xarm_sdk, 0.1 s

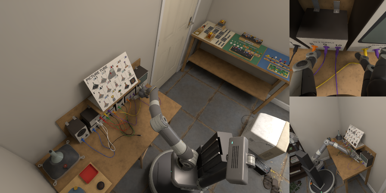R 535 -607 86, 55 -37 -75, -55 -83 0, 111, tips 0 -67 180, 30 125 157, 0 67 181, -30 125 157. Camera 449 423 1460, 0 -59 -81, -99 -10 7
arm.set_servo_cartesian([535.2, -606.5, 85.6, 180.0, -41.7, -33.5])
arm.set_gripper_position(617)
arm.move_thumb(0.0, -66.8, 180.4)
arm.move_index(30.3, 124.8, 156.9)
arm.move_middle(0.0, 67.1, 181.3)
arm.move_ring(-30.3, 124.7, 156.9)

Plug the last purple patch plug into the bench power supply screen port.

arm.set_servo_cartesian([535.1, -606.7, 85.7, 180.0, -41.7, -33.5])
arm.set_gripper_position(850)
arm.move_thumb(0.0, -92.8, 176.3)
arm.move_index(30.3, 124.7, 156.3)
arm.move_middle(0.0, 90.1, 178.3)
arm.move_ring(-30.3, 124.1, 157.4)
